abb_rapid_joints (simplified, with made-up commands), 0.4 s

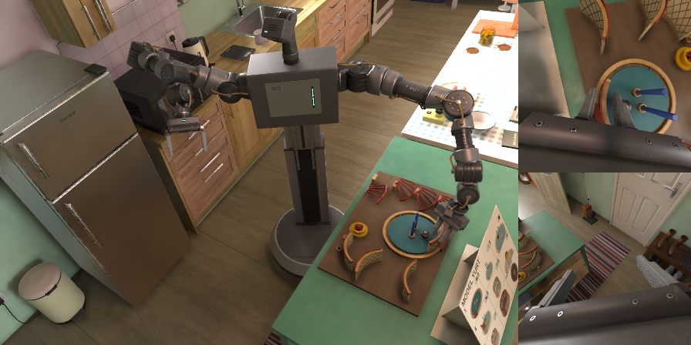R joints 5 118 23 144 -52 -4 -46, 445 -385 537, 76 14 -64, 35 -91 21, 110. L joints 83 63 -124 72 -27 28 -125, 537 506 122, 27 -40 -87, -83 -56 0, 28. Torso joints 900. Base. Camera 1461 110 1437, -69 -17 -70, -9 98 -15
T_ROB_R: MoveAbsJ [5.3,118.3,22.8,143.6,-51.8,-4.1,-46.3], v10, fine, tool0;
T_ROB_R: g_MoveTo 110.0;
T_ROB_L: MoveAbsJ [83.3,63.2,-123.7,71.7,-27.3,28.0,-125.4], v10, fine, tool0;
T_ROB_L: g_MoveTo 28.5;
Set_torso [899.6];
Set_base [0.0,0.0,0.0];

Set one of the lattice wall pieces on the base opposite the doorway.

T_ROB_L: MoveAbsJ [85.8,65.0,-123.3,73.8,-29.4,27.4,-125.1], v50, fine, tool0;
Set_base [-0.1,0.0,0.0];
